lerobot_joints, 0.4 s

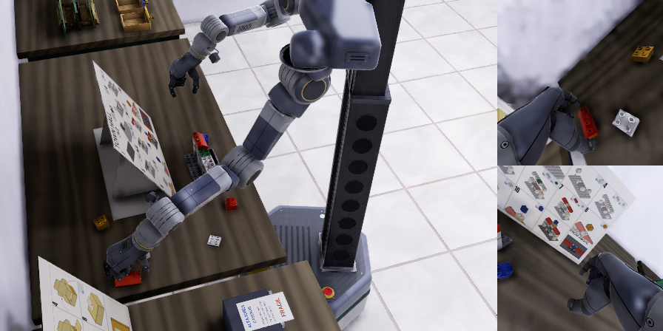R joints 68 52 -99 115 35 -66 29, 443 -160 103, 0 0 -100, 94 34 0, 35, tips 15 12 125, 15 81 125, 6 44 74, -9 40 66, -21 39 59. L joints 24 35 33 69 7 -72 -44, 509 518 37, 0 0 -100, -98 -22 0, 51, tips 15 -1 125, 15 -91 126, 7 -44 74, -10 -40 66, -21 -39 59. Torso joints 573. Base. Camera 178 1380 1243, 2 -72 -69, -100 -4 1
{"right_j1.pos": 68.3, "right_j2.pos": 52.3, "right_j3.pos": -98.5, "right_j4.pos": 115.5, "right_j5.pos": 35.0, "right_j6.pos": -66.1, "right_j7.pos": 29.3, "right_grip.pos": 36, "right_thumb_x.pos": 15.2, "right_thumb_y.pos": 12.4, "right_thumb_z.pos": 124.7, "right_index_x.pos": 15.1, "right_index_y.pos": 80.5, "right_index_z.pos": 125.5, "right_middle_x.pos": 6.4, "right_middle_y.pos": 43.7, "right_middle_z.pos": 74.4, "right_ring_x.pos": -9.5, "right_ring_y.pos": 40.4, "right_ring_z.pos": 65.5, "right_little_x.pos": -20.9, "right_little_y.pos": 38.7, "right_little_z.pos": 59.4, "left_j1.pos": 23.9, "left_j2.pos": 34.9, "left_j3.pos": 33.0, "left_j4.pos": 69.3, "left_j5.pos": 7.0, "left_j6.pos": -71.7, "left_j7.pos": -44.2, "left_grip.pos": 53, "left_thumb_x.pos": 15.4, "left_thumb_y.pos": -1.2, "left_thumb_z.pos": 124.8, "left_index_x.pos": 15.4, "left_index_y.pos": -91.2, "left_index_z.pos": 125.7, "left_middle_x.pos": 6.6, "left_middle_y.pos": -43.5, "left_middle_z.pos": 73.7, "left_ring_x.pos": -9.8, "left_ring_y.pos": -40.2, "left_ring_z.pos": 65.9, "left_little_x.pos": -21.1, "left_little_y.pos": -38.7, "left_little_z.pos": 59.2, "t1.pos": 572.9, "forward.pos": 0.0, "left.pos": 0.0, "turn_left.pos": 0.0}

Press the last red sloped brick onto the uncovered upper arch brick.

{"right_j1.pos": 68.3, "right_j2.pos": 52.3, "right_j3.pos": -98.5, "right_j4.pos": 115.5, "right_j5.pos": 35.0, "right_j6.pos": -66.1, "right_j7.pos": 29.3, "right_grip.pos": 36, "right_thumb_x.pos": 15.3, "right_thumb_y.pos": 12.3, "right_thumb_z.pos": 124.7, "right_index_x.pos": 15.2, "right_index_y.pos": 80.7, "right_index_z.pos": 125.5, "right_middle_x.pos": 6.5, "right_middle_y.pos": 43.7, "right_middle_z.pos": 74.6, "right_ring_x.pos": -9.5, "right_ring_y.pos": 40.5, "right_ring_z.pos": 65.5, "right_little_x.pos": -20.7, "right_little_y.pos": 38.6, "right_little_z.pos": 59.4, "left_j1.pos": 24.0, "left_j2.pos": 34.0, "left_j3.pos": 33.2, "left_j4.pos": 67.1, "left_j5.pos": 7.9, "left_j6.pos": -68.7, "left_j7.pos": -45.2, "left_grip.pos": 47, "left_thumb_x.pos": 15.4, "left_thumb_y.pos": -5.6, "left_thumb_z.pos": 124.8, "left_index_x.pos": 15.4, "left_index_y.pos": -85.4, "left_index_z.pos": 125.7, "left_middle_x.pos": 6.6, "left_middle_y.pos": -43.3, "left_middle_z.pos": 73.3, "left_ring_x.pos": -9.9, "left_ring_y.pos": -40.4, "left_ring_z.pos": 65.2, "left_little_x.pos": -20.9, "left_little_y.pos": -38.8, "left_little_z.pos": 58.9, "t1.pos": 572.9, "forward.pos": 0.0, "left.pos": 0.0, "turn_left.pos": 0.0}
